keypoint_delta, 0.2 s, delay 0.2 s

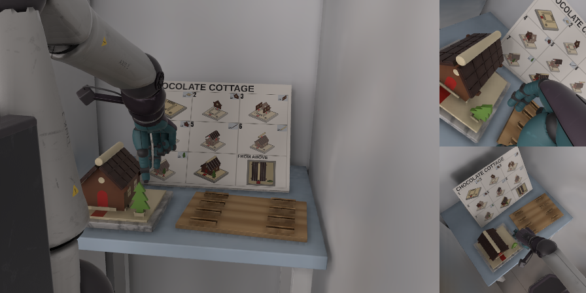R -137 291 821, 2 100 3, 3 -3 100, 58, tips 15 11 124, 24 83 126, 6 84 125, -10 41 66, -21 39 59. Base. Camera 430, 1 28 96, 100 -2 0

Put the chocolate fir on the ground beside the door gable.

R522482475500499494500499503t500498500i500501500m500501500r500500500l500500500
